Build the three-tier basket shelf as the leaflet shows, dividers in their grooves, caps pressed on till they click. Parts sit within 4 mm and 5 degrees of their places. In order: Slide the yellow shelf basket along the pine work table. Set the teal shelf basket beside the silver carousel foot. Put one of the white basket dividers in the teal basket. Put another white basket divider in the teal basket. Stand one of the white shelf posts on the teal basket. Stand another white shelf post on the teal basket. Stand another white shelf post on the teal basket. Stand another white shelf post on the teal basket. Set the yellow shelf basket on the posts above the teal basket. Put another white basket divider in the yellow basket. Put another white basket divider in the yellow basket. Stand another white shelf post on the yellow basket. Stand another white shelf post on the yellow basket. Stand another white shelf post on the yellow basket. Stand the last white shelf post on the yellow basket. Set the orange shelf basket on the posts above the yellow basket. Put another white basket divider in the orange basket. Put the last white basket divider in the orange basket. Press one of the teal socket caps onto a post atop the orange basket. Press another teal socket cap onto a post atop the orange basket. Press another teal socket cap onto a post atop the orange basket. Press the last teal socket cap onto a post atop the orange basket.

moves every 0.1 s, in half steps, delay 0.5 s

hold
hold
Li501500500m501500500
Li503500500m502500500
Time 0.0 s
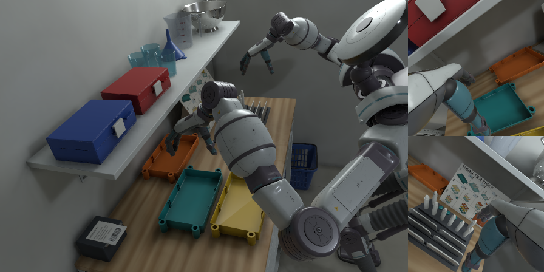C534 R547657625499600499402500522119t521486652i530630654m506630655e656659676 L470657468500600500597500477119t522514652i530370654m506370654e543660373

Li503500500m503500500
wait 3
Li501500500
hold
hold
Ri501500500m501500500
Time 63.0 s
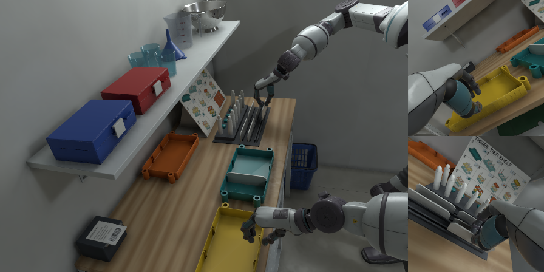C534 R553697613500600500405500532000t521548652i533567654m509567653e670611669 L517696403467594510589534471020t521462653i534422655m509421655e654625334

R496476480500492500500
R495478460500484500500
R491480434502474501500
R488478418502468501500
R486478404502464501500e460532488
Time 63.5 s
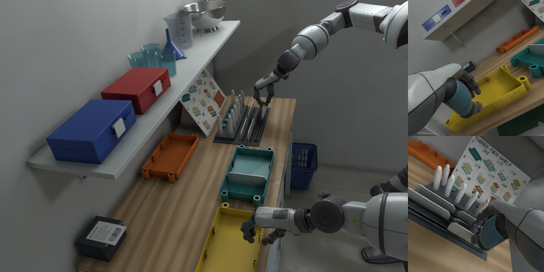C534 R553696613500600500405500531000t521548652i533567654m509567653e671610669 L517696403467594510590534471020t521462653i534422655m509421655e654625334

R484476399502462501500
R483476397500460500500
R482478399500460500500
R479480402499460502500
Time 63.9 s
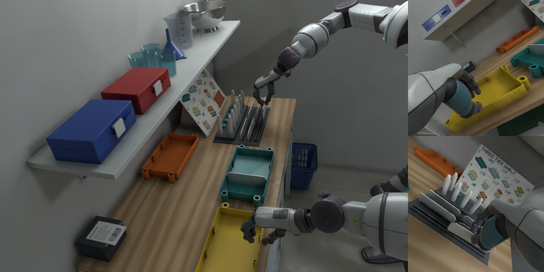C534 R552692604500600501402499519000t521548652i533567654m509567653e667614668 L517696403467594510589534471020t521462653i534422655m509421655e654625334

R478484404499460502500
R475488407499460502500e440536471
R475492407499460502500e436532465
R473494406497460501500
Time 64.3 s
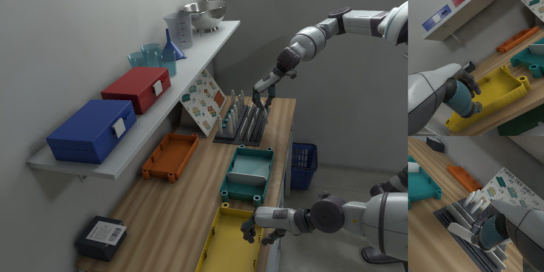C534 R548687584499600502400499492000t521548652i533567654m509567653e657622664 L517696403467594510590534471020t521462653i534422655m509421655e654625334

R470498407497460501500
R470502409497460501500
R469504411497460501500
R469506411497460501500
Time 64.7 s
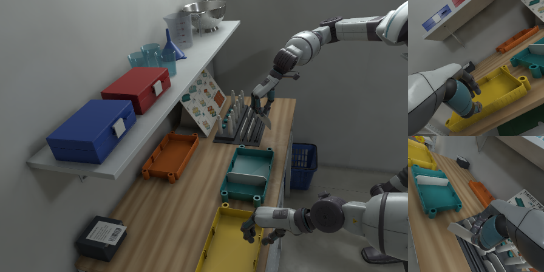C534 R543684565497600502406498465000t521548652i533567654m509567653e644630658 L517696403467594510590534471020t521462653i534422655m509421655e654625334

R469506411497460501500
R470508409497460501500i499494498m499492497e430522440
R469510411497460501500e430518438
R467510411497460501500
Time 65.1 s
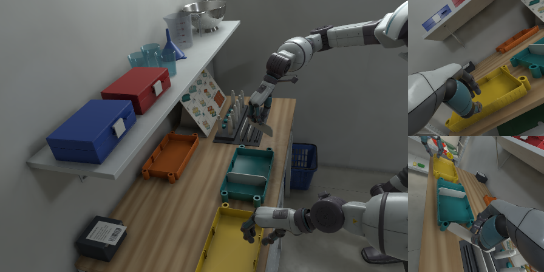C534 R537684546496600500420497440000t521548652i533567654m509567653e631637649 L517696403467594510590534471020t521462653i534422655m509421655e654625334

R468508413497462501500
R472506423497466501500
R479512438499472502500
R485516459499482502500
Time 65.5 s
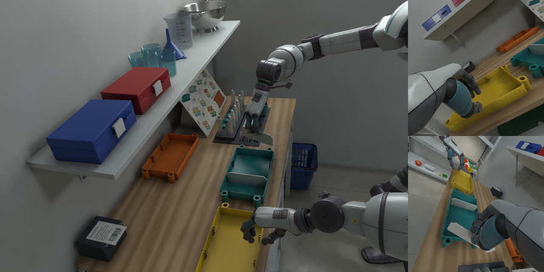C534 R531685528496600498440496420000t521548652i534567654m510567653e617642637 L517696403467594510590534471020t521462653i534422655m509421655e654625334

R493520478500490500500
R498516493498496499500
hold
Rm498492496
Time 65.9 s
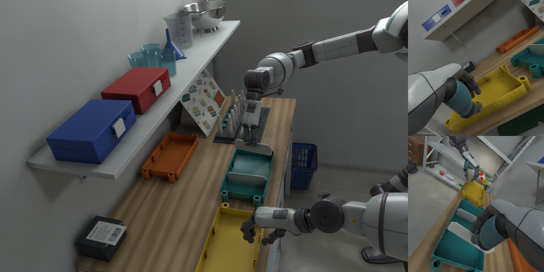C534 R525687511496600496462495408000t522548652i534567654m510567653e605646624 L517697403467594510590534471020t521462653i534422655m509421655e654625334

hold
R501500498
hold
hold
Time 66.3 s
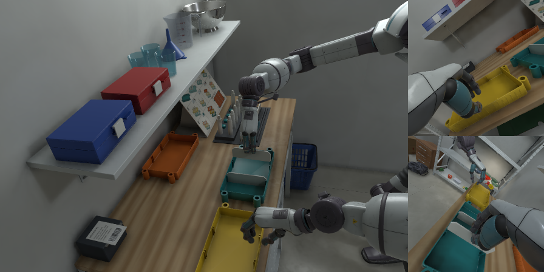C534 R523691507497600495468494405000t522548652i534567654m510567653e603648621 L517696403467594510590534471020t521462653i534422655m509421655e654625334

R498504499500498500500
R497508497500494500500
R497512497498494499500
R497512497498494499500
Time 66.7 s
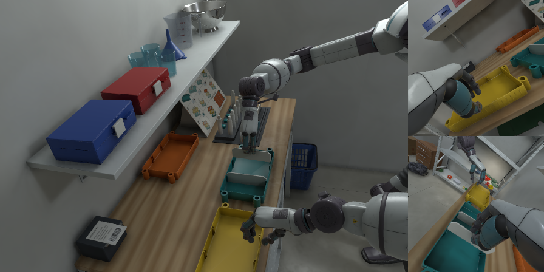C534 R523690507496600495468494405000t521548652i534568654m508567653e603648621 L517696403467594510589534471020t521462653i534422655m509421655e654625334

hold
hold
hold
R502502501
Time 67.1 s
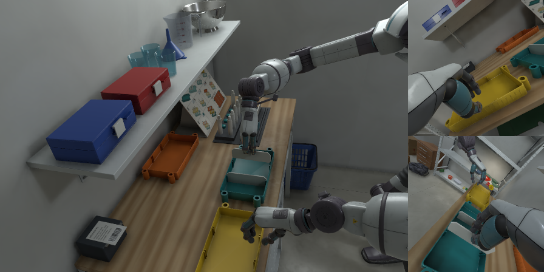C534 R523691506496600494471494405000t521548652i534568654m508567653e603649620 L517696403467594510590534471020t521462653i534422655m509421655e654625334

R502506501498500499500
R500508500t501516495
R500510500
R500512500
R500514500
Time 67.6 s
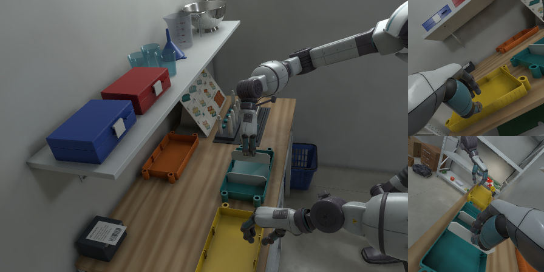C534 R523693506497600494472493404000t521548652i534568654m508567653e603649620 L517696403467594510589534471020t521462653i534422655m509421655e654625334

R500516500
hold
hold
R500506500
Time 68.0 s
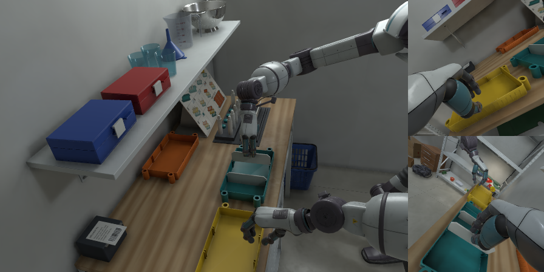C534 R523694506497600493472492404000t521548653i534568654m508567653e603650620 L517696403467594510589534471020t521462653i534422655m509421655e654625334

R499500502
R500494500e497490503
R500488500
R500488500
hold
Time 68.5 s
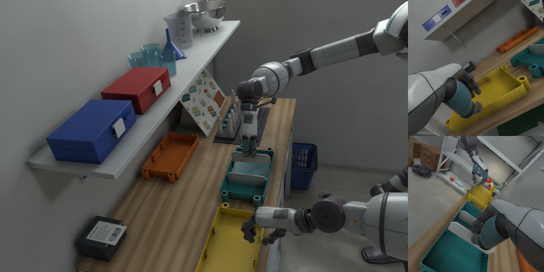C534 R523694506497600492472492404000t521548653i534568654m508567653e603650620 L517696403467594510589534471020t521462653i534422655m509421655e654625334

hold
hold
R500504500
R502506501502498501500
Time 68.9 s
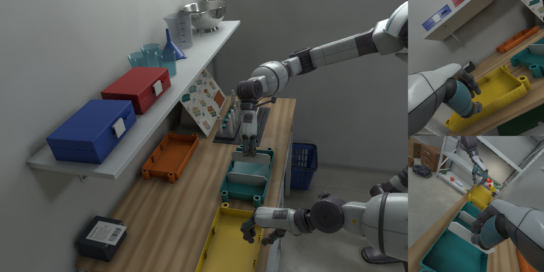C534 R523693506497600493472492404000t521548653i534568654m508567653e603649620 L517696403467594510590534471020t521462653i534422655m509421655e654625334

R502508501
R500508500
R500514500
R500516500
hold
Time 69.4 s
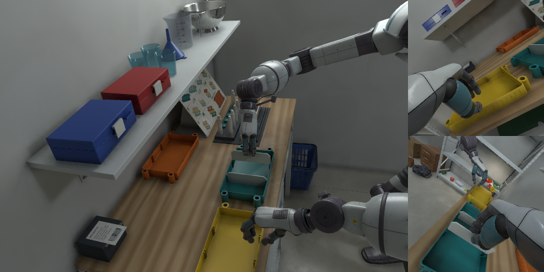C534 R523693506497600493473493404000t521548653i534568654m508567653e603649620 L517696403467594510589534471020t521462653i534422655m509421655e654625334

hold
hold
R500510500
R500518500
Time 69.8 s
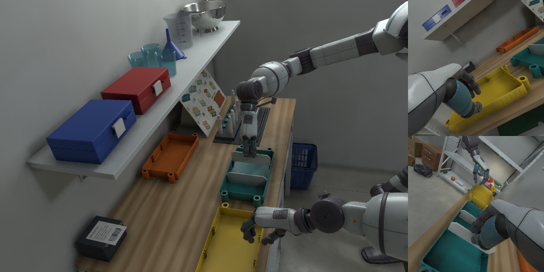C534 R523695506497600494473493404000t521548653i534568654m508567653e603650620 L517696403467594510589534471020t521462653i534422655m509421655e654625334

R500528500
R497526501498500499500
R500526500t500516494
R500520500
R500512500
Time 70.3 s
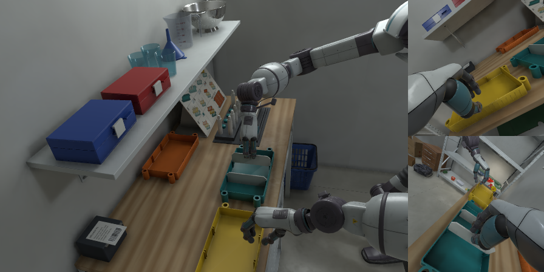C534 R523697506497600494473493404000t521548653i534568654m508567653e604651619 L517696403467594510589534471020t521462653i534422655m509421655e654625334

R500506500
R500502500
hold
hold
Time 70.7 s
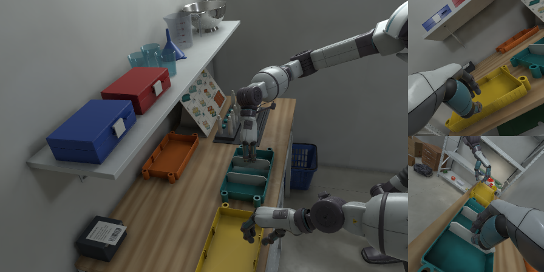C534 R523702506497600493473492404000t521548653i534568654m508567653e605653619 L517696403467594510590534471020t521462653i534422655m509421655e654625334

R500500500501500498500t500508498i499496499m500496498
Rt499500500i500499500m500499500
Rt500499500i500501500m500501500
R500500500
Rt500500499i500501500m500501500
R500496500t500499500i500502500m500501500
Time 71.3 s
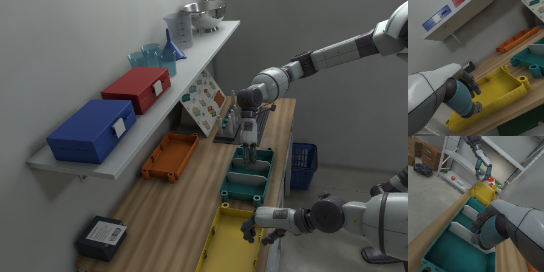C534 R523703506497600493473492404000t521548653i534568654m508567653e605653619 L517696403467594510589534471020t521462653i534422655m509421655e654625334

R500486500t500496500i500505500m500505500
R499472502t500499500i500502500m500502500
R499460508500502500500t500496500i500504500m500504500
R498454518500506500500t501493500i500506500m500507500e500474519
R491460545500516500500t501490501i500510500m501511501e513470536
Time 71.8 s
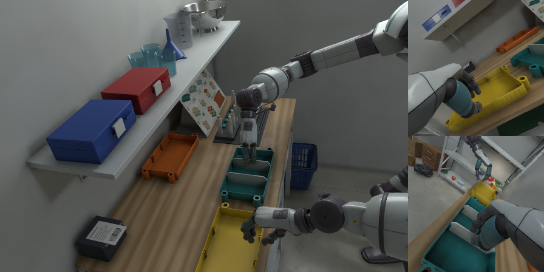C534 R523703506498600493473493404003t521546653i534569655m508568654e604653619 L517696403467594510589534471020t521462653i534422655m509421655e654625334

R485466573503526499500t501491500i500510500m501510501
R483472598503534499500t500494500
R480468607503536499500m500503500
R479468611501538498500
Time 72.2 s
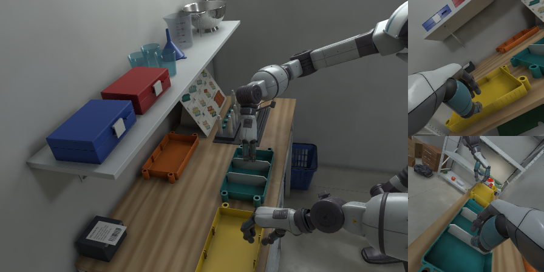C534 R523697507498600493472493404010t520542653i534574655m508573654e604650621 L517696403467594510589534471020t521462653i534422655m509421655e654625334

R479466611501538498500e544464557
R479468611503538499500e541462552
R479464611503538499500e541462548
R479468611503540497500e540466543
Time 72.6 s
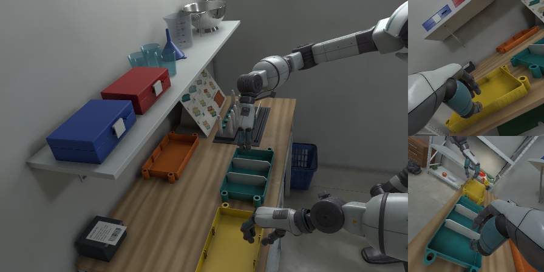C534 R520690523497600495455494411031t521532653i534585655m509584655e611644632 L517696403467594510589534471020t521462653i534422655m509421655e654625334

R480470614503540497500e541468541
R478474613503538497500e536470536
R479476609503538499500e534472531
R481484597504534499500
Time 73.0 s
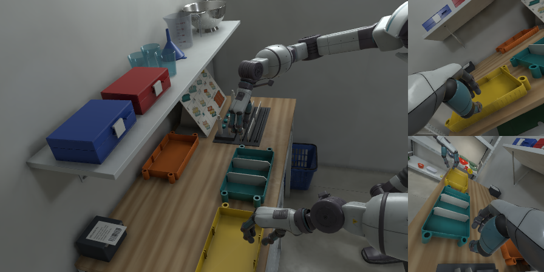C534 R516683545497600496433496426032t521532653i534585655m509585654e620637642 L517696403467594510589534471020t521462653i534422655m509421655e654625334

R485496580504528499500
R491512552503518499500
R495520528
R497516509
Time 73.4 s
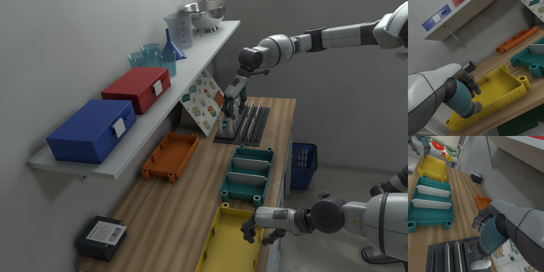C534 R512677568499600498415498447032t521532653i534585655m509585654e628631650 L517696403467594510589534471020t521462653i534422655m509421655e654625334

R499506504502502501500
hold
R501498498500500500500
hold
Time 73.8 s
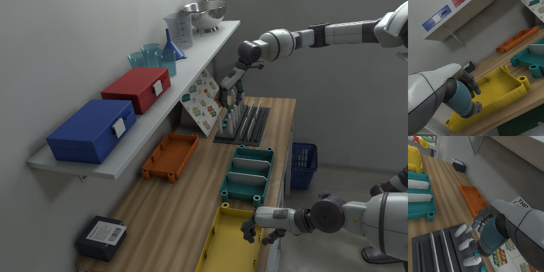C534 R510677582500600499408500462032t521532653i534585655m509585654e631630652 L517696403467594510589534471020t521462653i534422655m509421655e654625334

hold
hold
R500512500
R503524499
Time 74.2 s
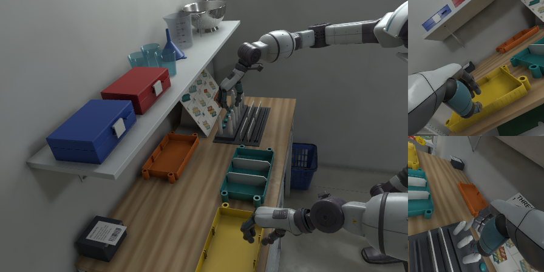C534 R510679583500600500407500463032t521532653i534585655m509585654e632630652 L517696403467594510589534471020t521462653i534422655m509421655e654625334

R503536497
R503538497
R503540499
R503536499t500502500i500498500m500498500
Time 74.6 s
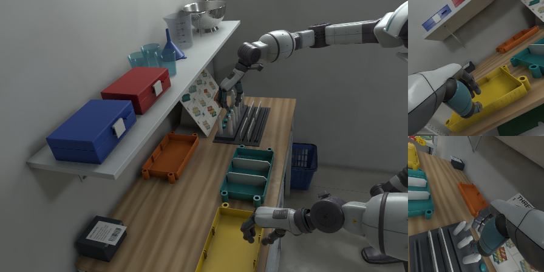C534 R510679583500600500407500463032t521532653i534585655m509585654e632630652 L517696403467594510589534471020t521462653i534422655m509421655e654625334

R500532500t500505500i500495500m500495500
R500526500t500505500
R500516500t500504500i500495500m500495500
Rt500504500i500495500m500495500
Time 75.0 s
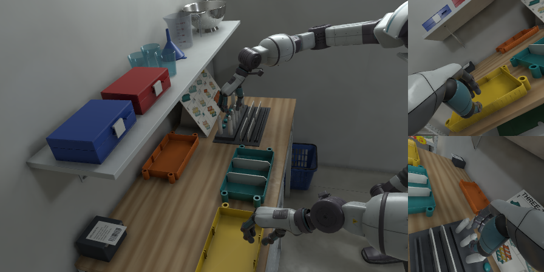C534 R510687582500600500407500463032t521532653i534585655m509585654e632633652 L517697403467594510590534471020t521462653i534422655m509421655e654625334

Ri500495500m500495500
Rt500504500i500495500m500495500
Rt500504500i500494500m500498500
Rt500499500i500494500m500500499
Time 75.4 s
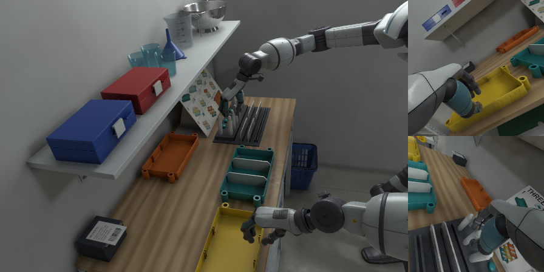C534 R510692582500600500407500463022t521537653i534580655m509579655e632635651 L517696403467594510590534471020t521462653i534422655m509421655e654625334

Ri499496500
R500500500t501510497i499496498m500494498
R500490500t502520494i498494497m500491497
R500480500t502518495e497486503
